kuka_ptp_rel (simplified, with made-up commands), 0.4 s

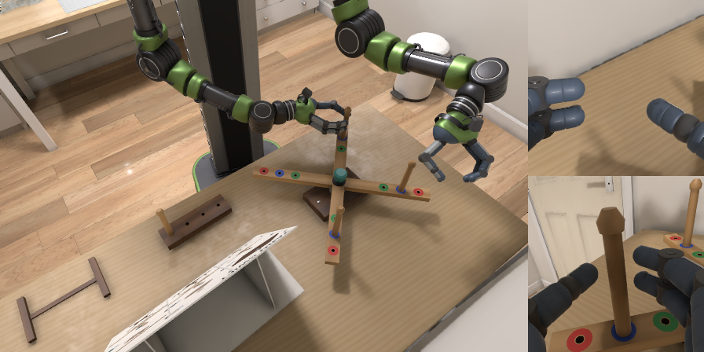R joints -45 -6 84 100 -46 -14, 398 226 146, 64 77 -3, 77 -64 -1, 28, tips 0 -23 145, 12 22 147, -12 22 147. L joints 24 29 73 65 -96 34, 734 313 230, 76 -31 -57, -37 -93 0, 44, tips 0 31 129, 12 -30 131, -12 -30 131. Torso joints 677. Base. Camera 1039 -211 874, -58 17 -80, 33 94 -4

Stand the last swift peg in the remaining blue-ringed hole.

R: PTP_REL {A1 0.23, A2 -1.56, A3 1.74, A4 -0.24, A5 -0.19, A6 0.28}
R: GRIP(32.2)
L: PTP_REL {A1 -0.01, A2 -0.03, A3 0.05, A4 0.00, A5 -0.01, A6 0.02}
L: GRIP(43.9)
